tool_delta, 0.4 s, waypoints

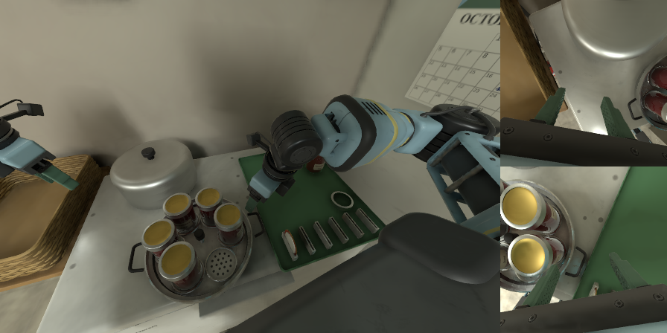R 27 361 279, -23 96 17, 61 1 79, 80. L -440 295 273, 4 99 17, 95 1 -31, 58. Base. Camera 497, 0 68 74, 100 0 0

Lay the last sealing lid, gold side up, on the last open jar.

R443521511524526443500 L500500500 B500500500
